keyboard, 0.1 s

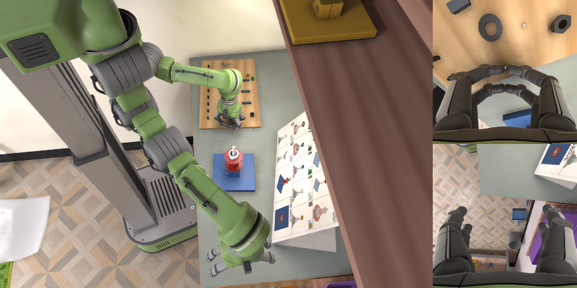R 20 800 166, 0 100 0, 98 0 20, 126, tips 18 -74 147, 18 74 147, -18 74 147, -18 -74 147. L 3 1041 749, 0 100 0, 91 0 -42, 0, tips 19 8 131, 18 -8 132, -18 -6 130, -18 6 130. Base. Camera 1062, -4 85 53, 100 5 0

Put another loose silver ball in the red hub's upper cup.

L> r21 s13 q1 x1
